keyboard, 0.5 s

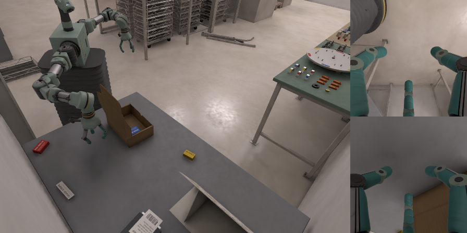R -378 868 785, 1 100 -2, 46 1 89, 67, tips 0 -41 146, 36 21 146, -36 20 147. L -358 856 1804, 15 98 -8, 20 5 98, 88, tips 0 52 147, 45 -25 147, -45 -26 147. Base. Camera 976, 3 67 74, 100 -5 0

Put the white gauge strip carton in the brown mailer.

R> d40 f9 s27 k2 e4 l1
